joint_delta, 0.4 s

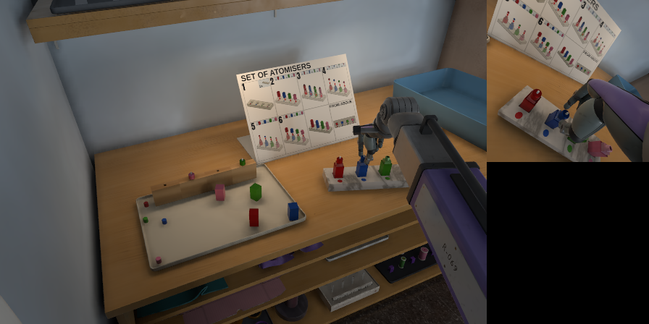R joints 43 97 105 2 -60 -3, 571 -457 893, 0 0 -100, 76 -65 0, 8, tips 12 30 122, 18 68 123, 6 38 89, -9 33 81, -18 34 71. Torso joints 522. Base. Camera 170 331 1466, 63 -52 -57, -66 -75 -5

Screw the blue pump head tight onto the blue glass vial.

R500500500500500500492t492511500i509489499m500500500r500500500l500500500 B500500500
